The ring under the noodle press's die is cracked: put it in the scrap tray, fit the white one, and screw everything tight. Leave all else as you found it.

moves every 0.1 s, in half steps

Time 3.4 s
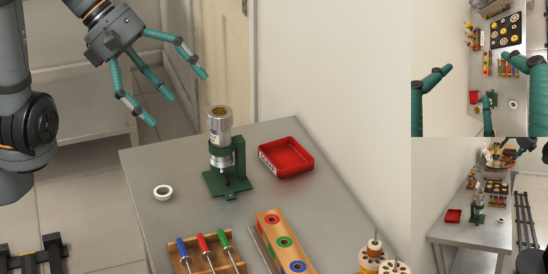C534 R476660520563572472444517419128e414575493

hold
R502502504511508496500
R504506514527520489500
R510512526548536483500
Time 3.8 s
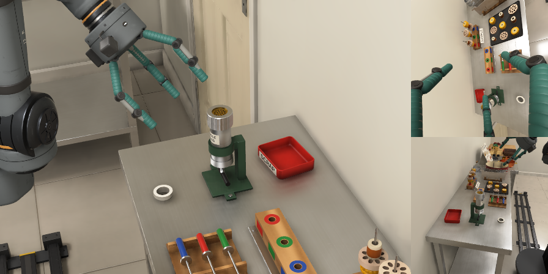C534 R477661522564573475437532429128e414575493

R514516537566552479500
R514516540579560480500
R514516543585562479500
R514516543585564482500
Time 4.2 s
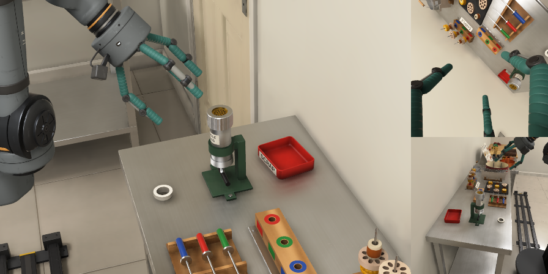C534 R480664530567573487426565484128e414575494

R514516543585564488500
R514516543584564492500
R514516543585564495500
R514514543585564497500
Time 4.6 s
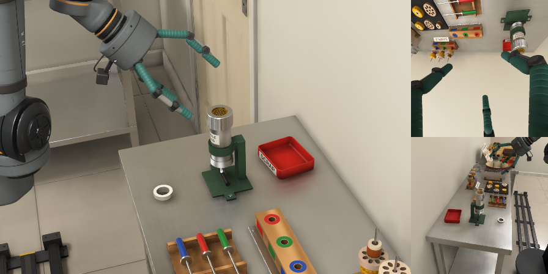C534 R484668540569572501447550568128e415576498

R514512543585566500500
R516510544584566505500e499514514
R516510544583566506500
R513510541581568512500
